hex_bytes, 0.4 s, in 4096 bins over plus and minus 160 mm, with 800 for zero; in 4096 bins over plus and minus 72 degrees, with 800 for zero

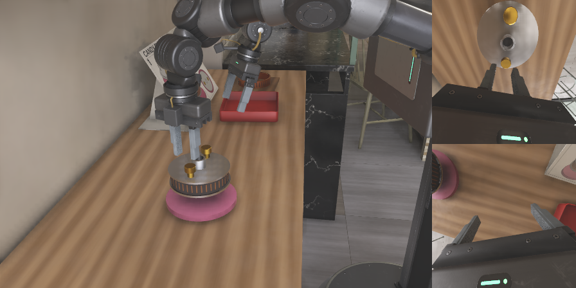R 32 415 1090, -32 94 -11, -32 0 95, 110. L -83 402 767, -1 100 0, 86 0 -50, 33. Base. Camera 562, -2 45 89, 100 5 0

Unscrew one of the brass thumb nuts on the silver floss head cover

80080080080080080000082A8269877F0800817B27800800800
